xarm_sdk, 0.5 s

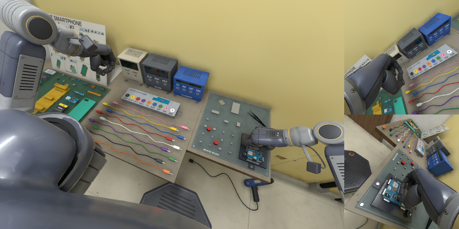R 408 -196 18, 0 6 -100, 1 100 6, 0, tips 17 41 105, 20 50 106, 7 44 64, -10 41 58, -21 41 52. L 390 394 235, 0 0 -100, -100 0 0, 0, tips 15 -43 104, 19 -51 106, 6 -45 65, -10 -42 58, -22 -41 53. Base. Camera 97 28 566, 52 21 -83, 37 -93 0
right.set_servo_cartesian([407.7, -196.2, 17.9, 176.7, -0.2, 179.5])
right.set_gripper_position(0)
right.move_thumb(17.1, 40.7, 105.2)
right.move_index(19.6, 50.2, 106.5)
right.move_middle(6.8, 44.3, 64.2)
right.move_ring(-9.5, 41.1, 57.6)
right.move_little(-21.4, 40.7, 52.3)
left.set_servo_cartesian([389.8, 393.5, 235.4, -179.9, 0.0, -90.2])
left.set_gripper_position(0)
left.move_thumb(14.9, -42.5, 103.6)
left.move_index(19.4, -51.4, 105.7)
left.move_middle(6.3, -44.5, 64.8)
left.move_ring(-10.0, -42.4, 57.7)
left.move_little(-21.5, -40.8, 52.6)
base.move(0.0, 0.0, 0.0)

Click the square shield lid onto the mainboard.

right.set_servo_cartesian([413.7, -185.4, 43.0, 176.9, -0.1, 179.6])
right.move_thumb(21.0, 60.9, 92.1)
right.move_index(23.5, 32.9, 93.4)
right.move_middle(6.8, 45.1, 64.1)
right.move_ring(-10.5, 42.1, 56.6)
right.move_little(-21.3, 41.4, 51.5)
left.set_servo_cartesian([390.4, 392.8, 236.1, -180.0, 0.0, -90.2])
left.set_gripper_position(1)
left.move_thumb(16.9, -38.3, 104.6)
left.move_index(20.4, -54.5, 106.8)
left.move_middle(6.7, -45.5, 60.7)
left.move_ring(-10.0, -43.4, 54.6)
left.move_little(-21.5, -41.8, 50.6)
base.move(-0.1, 0.0, 0.0)
